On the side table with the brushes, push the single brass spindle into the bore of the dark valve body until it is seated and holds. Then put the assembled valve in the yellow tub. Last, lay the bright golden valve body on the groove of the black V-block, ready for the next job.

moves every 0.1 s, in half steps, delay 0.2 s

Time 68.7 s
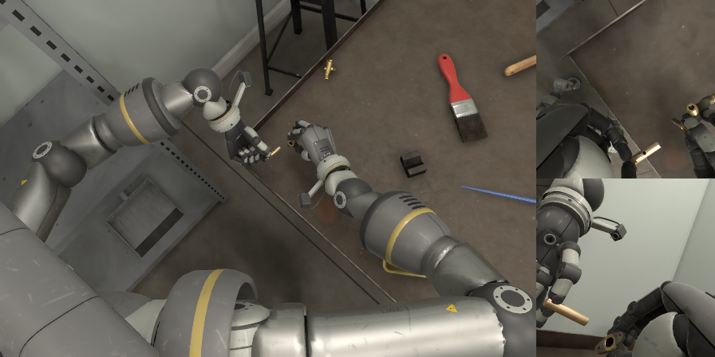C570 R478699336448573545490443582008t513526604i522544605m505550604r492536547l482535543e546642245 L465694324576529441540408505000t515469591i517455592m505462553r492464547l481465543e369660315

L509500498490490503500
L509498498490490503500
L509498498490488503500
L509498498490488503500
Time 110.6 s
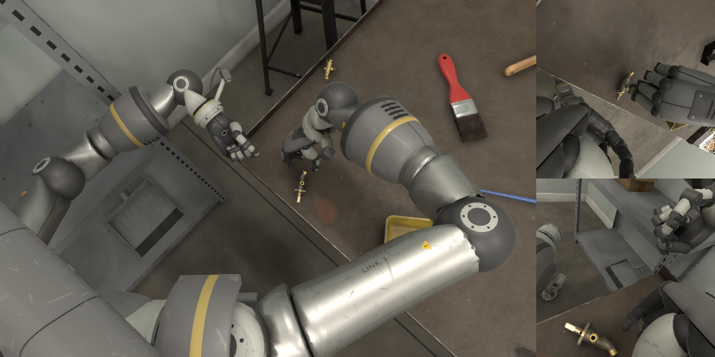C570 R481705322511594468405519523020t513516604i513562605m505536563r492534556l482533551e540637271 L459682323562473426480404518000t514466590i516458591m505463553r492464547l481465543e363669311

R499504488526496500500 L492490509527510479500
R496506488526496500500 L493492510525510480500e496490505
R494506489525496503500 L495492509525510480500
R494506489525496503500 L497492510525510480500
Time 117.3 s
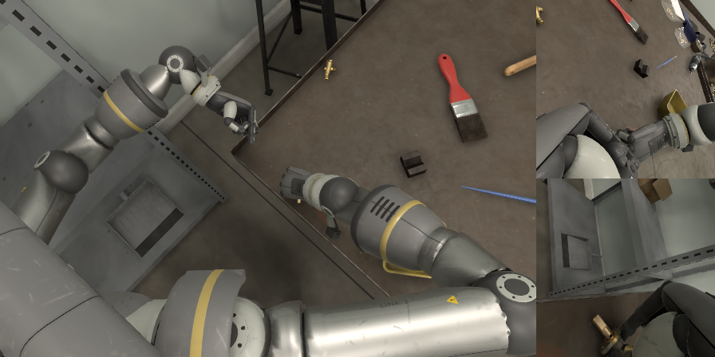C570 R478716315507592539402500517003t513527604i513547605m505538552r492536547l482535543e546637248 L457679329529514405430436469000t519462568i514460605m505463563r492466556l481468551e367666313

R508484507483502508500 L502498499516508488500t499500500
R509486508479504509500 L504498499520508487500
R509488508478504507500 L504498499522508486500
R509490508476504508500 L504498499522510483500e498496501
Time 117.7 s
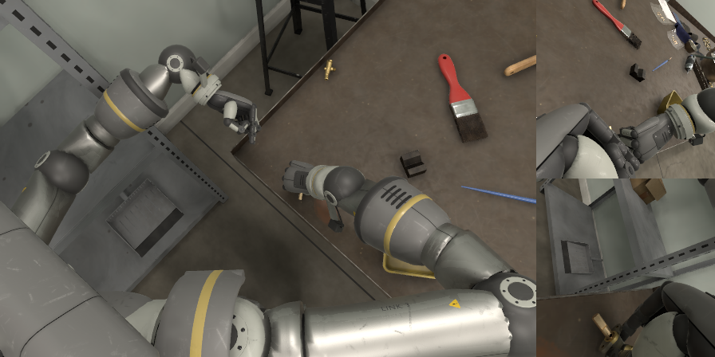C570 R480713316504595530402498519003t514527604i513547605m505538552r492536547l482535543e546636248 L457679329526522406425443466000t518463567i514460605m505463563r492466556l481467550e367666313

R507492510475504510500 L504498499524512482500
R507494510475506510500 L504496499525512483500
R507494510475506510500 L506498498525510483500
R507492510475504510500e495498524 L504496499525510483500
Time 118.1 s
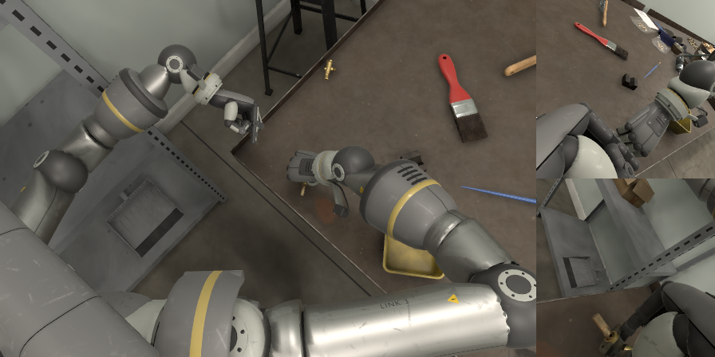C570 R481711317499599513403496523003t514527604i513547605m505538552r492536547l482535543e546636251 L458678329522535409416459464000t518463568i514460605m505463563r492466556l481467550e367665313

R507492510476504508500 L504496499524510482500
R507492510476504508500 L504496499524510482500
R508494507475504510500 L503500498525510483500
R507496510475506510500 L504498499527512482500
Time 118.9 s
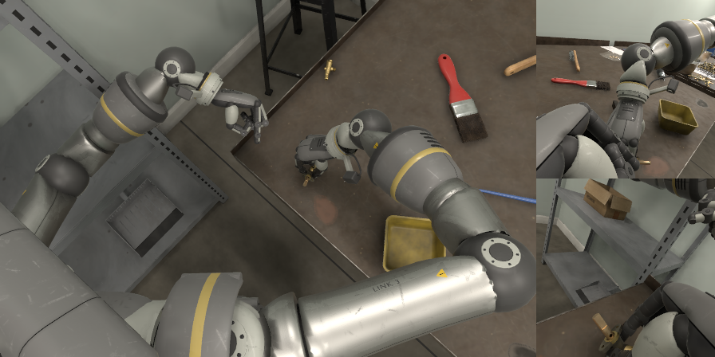C570 R484708320485596476406493532003t514527604i513547605m505538552r492536547l482535543e543637261 L460678328521562424405496470000t518463568i514460605m505463563r492466556l481467550e366667312

R506504508476504508500 L506498498525510483500
R505504506475504510500 L506500498525510483500
R505504506475504510500 L515502496525512486500
R505506506476506508500 L524506495527514489500
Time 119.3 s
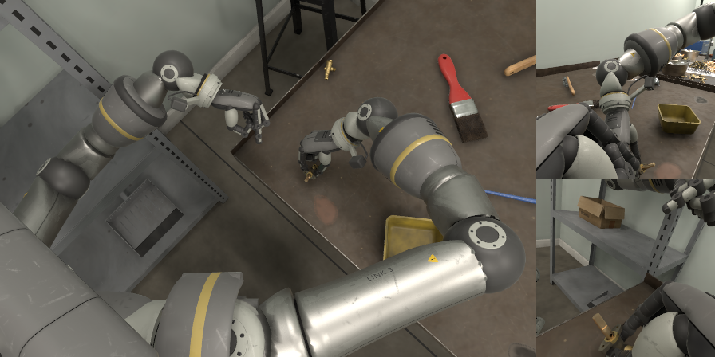C570 R485708321477588459407493536003t514527604i513547605m505538552r492536547l482535543e541640267 L461678328524572435403513478000t518463568i514460605m505463563r492466556l481467550e366669311

R503506508476506508500 L534510492528514494500e522492506
R505504506473504508500t501515495e486508531 L539512488528514494500
R505504506473504508500 L540514490528514494500
R503504508476504508500 L540514490529514495500e530490502
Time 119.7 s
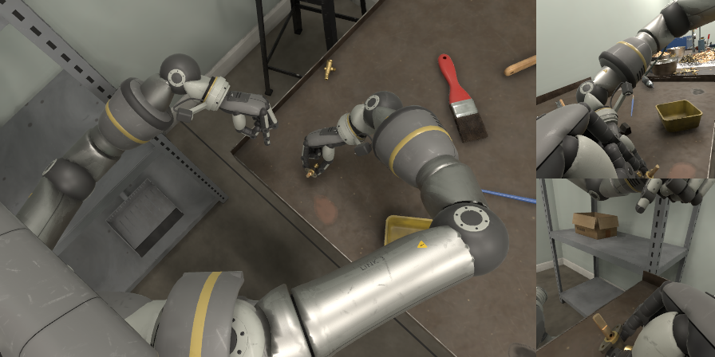C570 R485709322469577445409494541003t514527604i513547605m505538552r492536547l482535543e538643272 L466680328525582448403524492000t518463568i514460605m505463563r492466556l481467550e369669311

R504506505475504510500 L539516488529514495500e524480505
R504504505475506510500 L537524486528516496500e520476507
R504506505476506508500 L534528489525516496500e522478509
R504506505479504509500 L531528488523516497500e520480507
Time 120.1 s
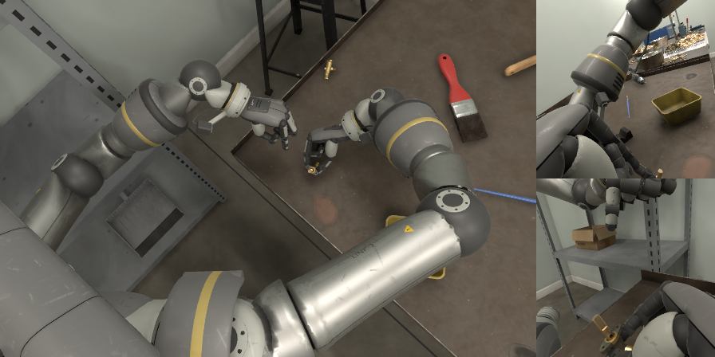C570 R486709323463563432411496545003t513527604i513547605m505538552r492536547l482535543e535645278 L475683326524590464404528508000t518463568i514460605m505463563r492466556l481467550e375667312

R504502505480502507500 L527526489522514499500e518480507
R502502503482502506500 L524524489519512498500e516478505
R502504503486502505500 L520520493513508497500e511480504
R500502503490502503500 L514514495509506498500
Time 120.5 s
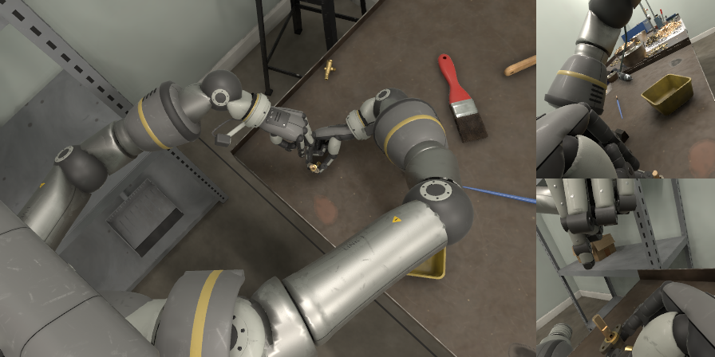C570 R487710324457548424412499548003t513527604i513547605m505538552r492536547l482535543e532649282 L481689324522595478407527524000t518463568i514460605m505463563r492466556l481467550e380662313

R501502502494502502500 L508508497507504500500
hold
R500500500500500500500
hold
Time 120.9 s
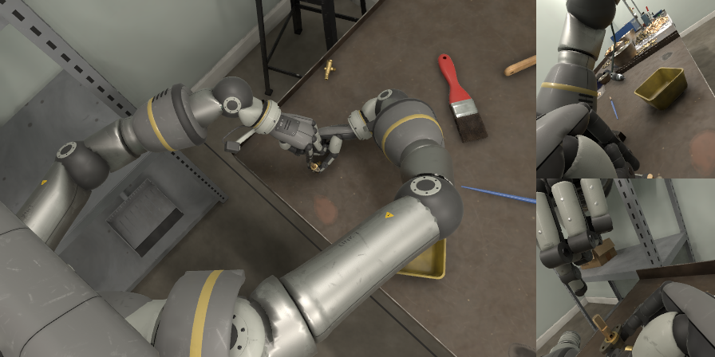C570 R487710324455541421413500550003t513527604i513547605m505538552r492536547l482535543e530651284 L485693323522596484409526531000t518463568i514460605m505463563r492466556l481467550e382660314

hold
R500502500 L500504500e498490504
R500504500 L500508500
R500504500 L500510500e500492503
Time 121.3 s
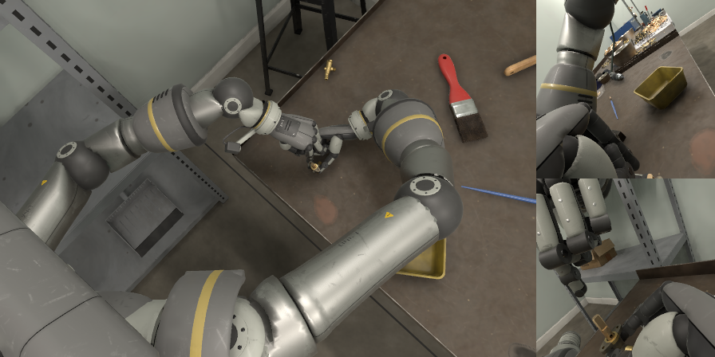C570 R487710324455541421413500550003t513527604i513547605m505538552r492536547l482535543e529651284 L485693323522596485409526531000t518463568i514460605m505463563r492466556l481467550e382660314

R500504500 L502514499
R500504500 L501514502
L502516499
R500504500 L502514499e501500502
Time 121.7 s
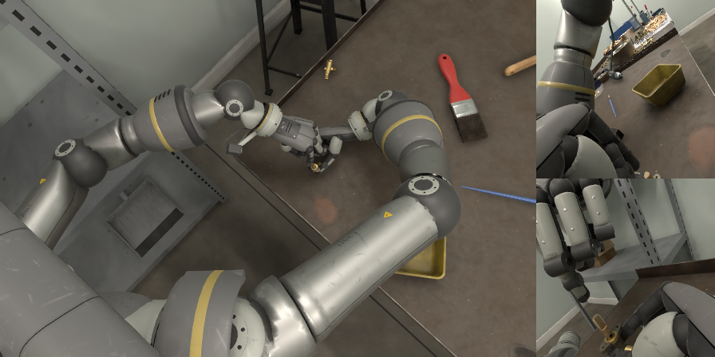C570 R487711324455541421413500550003t513527604i513547605m505538552r492536547l482535543e529652284 L485695323522596485409526531000t518463568i514460605m505463563r492466556l481467550e382658314

L502514499
L501510502
L500510500
hold
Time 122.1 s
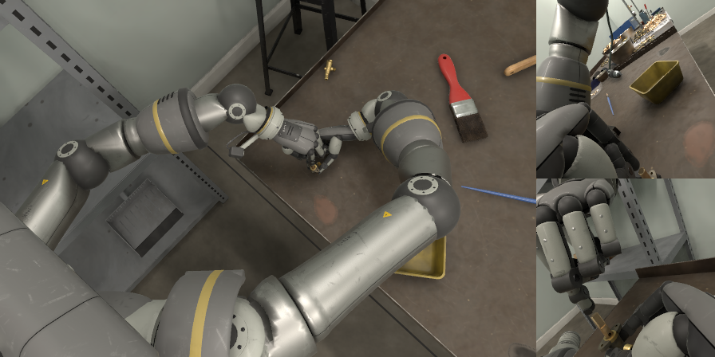C570 R487711324455541421413500550003t514527604i513547605m505538552r492536547l482535543e529652285 L485698323522596485409526531000t518463568i514460605m505463563r492466556l481467550e382659314

hold
Rt499515495i502486495
hold
hold
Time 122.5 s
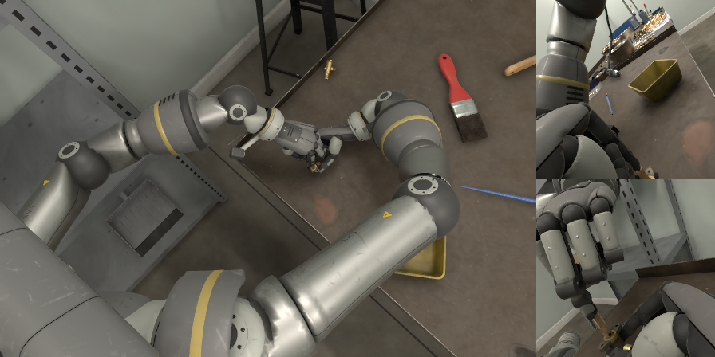C570 R487711324455541421413500550003t514527604i513547605m505538552r492536547l482535543e529652285 L485699322522596485409526531000t518463568i514460605m505463563r492466556l481467550e382660314

L501502502
L501504502
hold
L500506500
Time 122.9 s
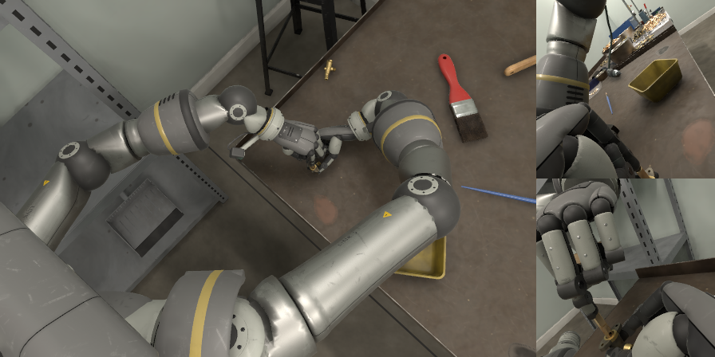C570 R487711324455541421413500550002t514528604i513548606m505538552r492536547l482535543e529652285 L485699323522596485409526531000t518463568i514460605m505463563r492466556l481467550e382660314

L500508500
L501508502
L501510502
hold
hold
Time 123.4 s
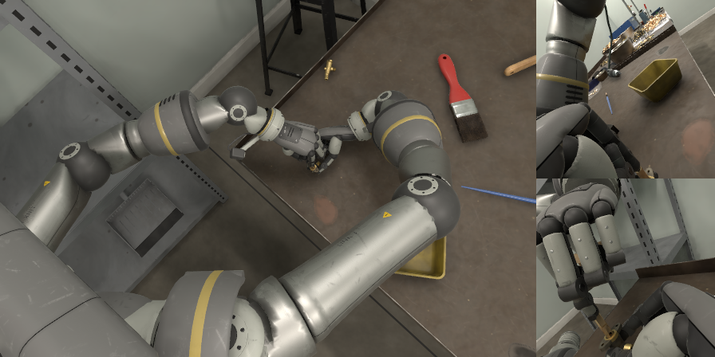C570 R487711324455541421413500550002t514528604i513548606m505538552r492536547l482535543e529652285 L485700323522596485409526531000t518463568i515461604m505463563r492466556l481467550e382660313

hold
hold
Rt498514495i503484494
hold
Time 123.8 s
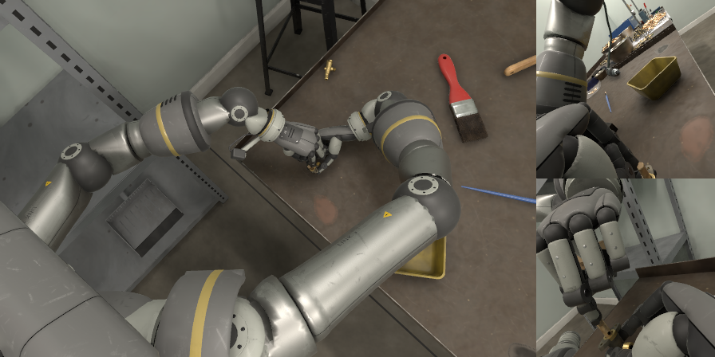C570 R487711324455541421413500550002t514528604i513548606m505538552r492536547l482535543e529652285 L485701323522596485409526531000t518463568i514459605m505463563r492466556l481467550e383661313

Lt500500507i499493502
Lt498507524i498482503
Lt497528536i498465502
Lt496543528i500459497l501500500
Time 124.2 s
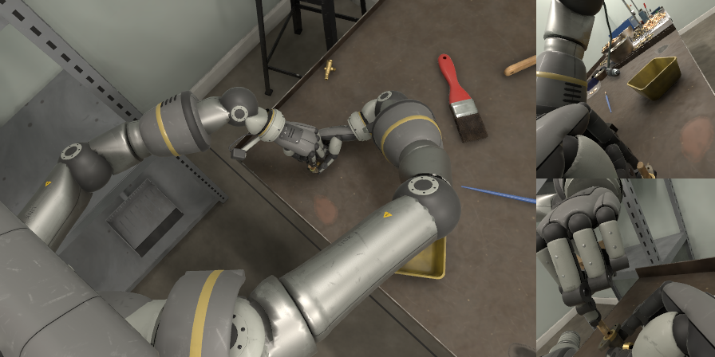C570 R487711324455541421413500550002t514528604i514548606m505538552r492536547l482535543e529652285 L485701323522596485409526531000t517463572i514455606m505463563r492466556l481467550e383661313

Lt497539513i500469496
Lt499522501
Lt499510498i500492498
Lt500505499
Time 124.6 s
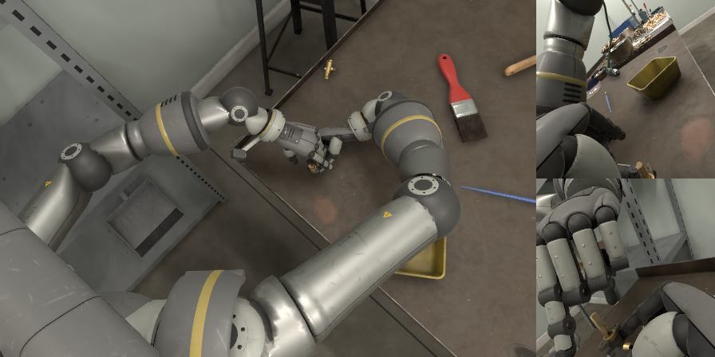C570 R487711324455541421413500550002t514528604i514548606m505538552r492536547l482535543e529652285 L485701323522596485409526531052t513504605i513417606m505463563r492466556l482467550e383661313

hold
Lt500495501i500501501
L500504500500500503500t500495501i500505501
L499506498501500504500t500495501i500506502
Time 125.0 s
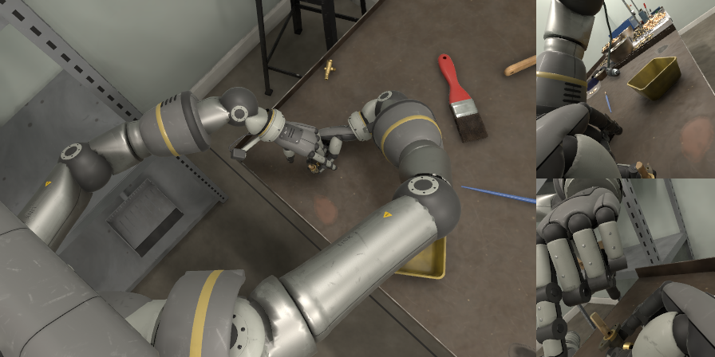C570 R487711324455541421413500550002t514528604i514548606m505538552r492536547l482535543e529652285 L485701323522596485409526531061t513510603i513411604m505463563r492466556l482468550e383661313

L500506497501498504500t500495500i500504500
L500506497501498504500t500495500i500502499
L500506497501500504500t500495500i500502499
L499506498502500506500t500495500i500504500
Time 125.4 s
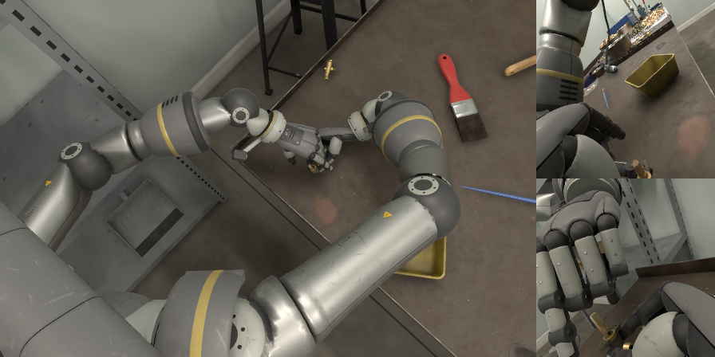C570 R487711324455541421413500550002t514528604i514548606m505538552r492536547l482535543e529652285 L485702322520597485408523531051t513504605i513418606m505463563r492466556l482468550e383660313

Lt500495500i500506500
Lt500495500i500506500
Lt500496500i500505500
Lt500496500i500506500
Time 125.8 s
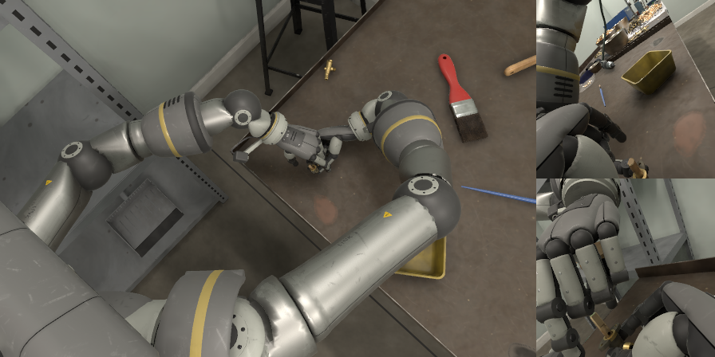C570 R487711324455541421413500550002t514528604i514548606m505538552r492536547l482535543e529652285 L485703322516598486407520531041t513497605i513424605m505463563r492466556l482468550e384659314

Li500506500
Lt500497500i500505500
Lt500497500i500505500
Lt500496500i500505500
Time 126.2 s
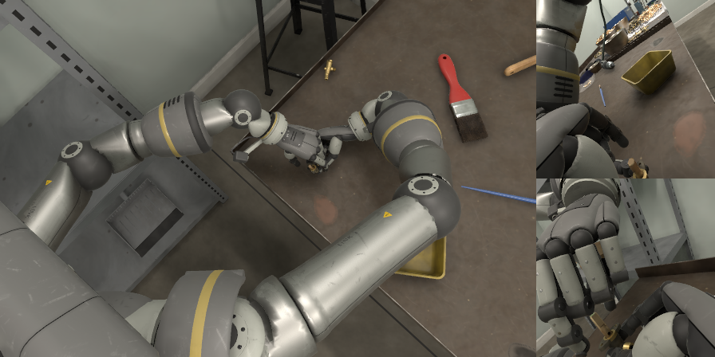C570 R487711324455541421413500550002t514528604i514548606m505538552r492536547l482535543e529652285 L485703322516598486407520531033t513492605i513431605m505463563r492466556l482468550e384659314

Lt500496500i500505500
Lt500496500i500505500
Lt500496500i500505500
Lt500496500i500504500
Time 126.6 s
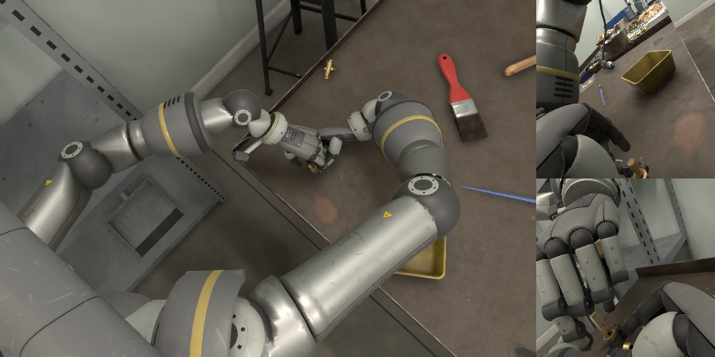C570 R487711324455541421413500550002t514528604i514548606m505538552r492536547l482535543e529652285 L485703322516598486407520531027t513489605i513436605m505463563r492466556l482468550e384659314

Lt500496500i500504500
Lt499496500i499504500
Lt499495500i499504500
Lt500495500i500505500
